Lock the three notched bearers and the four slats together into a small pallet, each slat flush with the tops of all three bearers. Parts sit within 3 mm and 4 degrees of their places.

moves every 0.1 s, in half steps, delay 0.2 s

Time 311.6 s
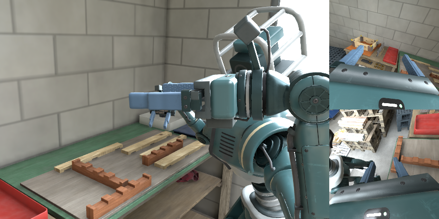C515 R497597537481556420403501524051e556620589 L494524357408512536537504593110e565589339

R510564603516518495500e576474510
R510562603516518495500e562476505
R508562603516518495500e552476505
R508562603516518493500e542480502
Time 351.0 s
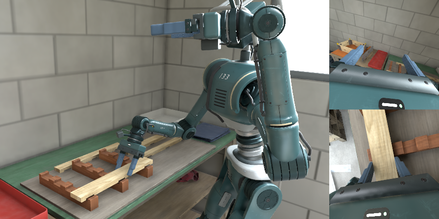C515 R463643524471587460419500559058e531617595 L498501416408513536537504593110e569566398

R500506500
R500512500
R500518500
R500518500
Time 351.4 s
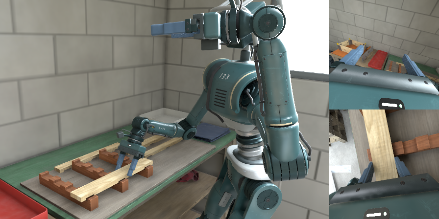C515 R463644524470586458419500559058e532617596 L498501416408513536537504593110e569566398

R500516500
R500516500
hold
hold
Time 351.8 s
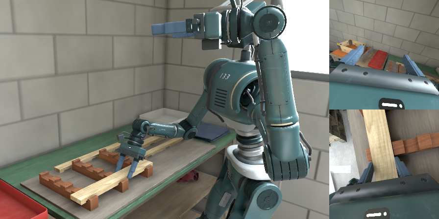C515 R463646524470586458419500559058e533618596 L498501416408512536537504593110e569566398

R500494500e500502492
R500478500
R500474498
hold
hold
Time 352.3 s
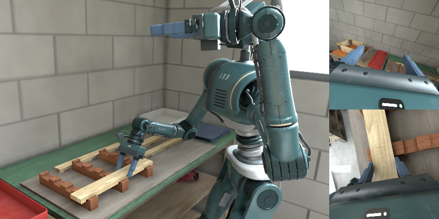C515 R463644524470586458419500559058e533618595 L498501416408513536537504593110e569566398

hold
R498498500498500502500
R498500502
R500504502
R500510500
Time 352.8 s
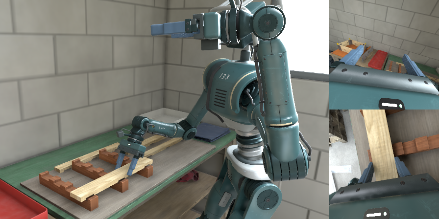C515 R463643524470586458419500559058e532618595 L498501416408513536537504593110e569566398

R500514500
R500516500
R500518500
R500518500
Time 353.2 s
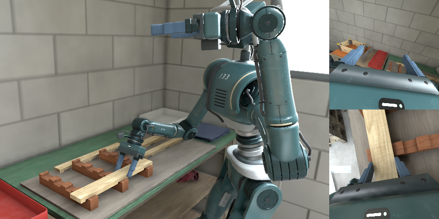C515 R462645524470585458419500559058e533618595 L498501416408513536537504593110e569566398

hold
hold
hold
R502494500
R502478500
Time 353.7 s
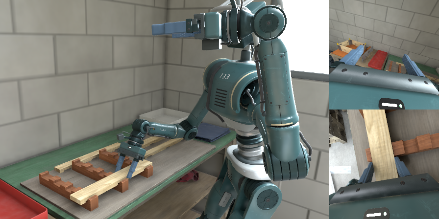C515 R462646524469585457419500559058e533618596 L498501416408512536537504593110e569566398

R500474500
hold
hold
hold
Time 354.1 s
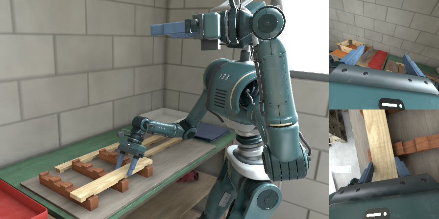C515 R463643524470586458419500559058e532617596 L498501416408513536537504593110e569566398

R500498500498500502500
R500500498
R500504498498500502500
R500508500
R500512500
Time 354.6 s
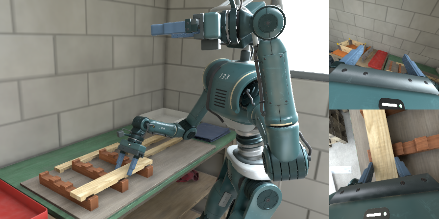C515 R463643524469585457419500559058e532618596 L498501416408513536537504593110e569566398

R500516500
R500518500
R500518500
R500514500
